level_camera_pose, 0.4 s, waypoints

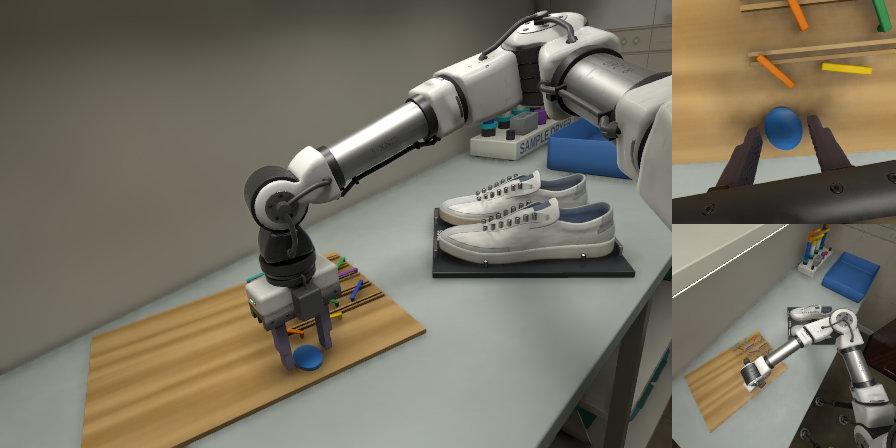R -96 385 462, -1 100 0, 83 1 56, 49. Base. Camera 1212, -6 40 91, 99 14 0
R476596366499600500583501556049 B500500500

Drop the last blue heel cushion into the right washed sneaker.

R476597366499600500583501556035
